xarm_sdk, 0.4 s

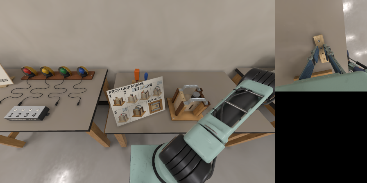R 345 -544 781, 0 0 -100, -100 -1 0, 22. Base. Head 0 50. Camera -3 135 1501, 64 0 -77, 0 -100 0
arm.set_servo_cartesian([344.6, -544.2, 780.6, 179.9, -0.2, -89.7])
arm.set_gripper_position(135)
base.move(0.0, 0.0, 0.0)
head.move(-0.1, 50.1)

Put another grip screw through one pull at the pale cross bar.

arm.set_servo_cartesian([345.5, -544.1, 777.8, 179.9, -0.3, -89.7])
arm.set_gripper_position(0)
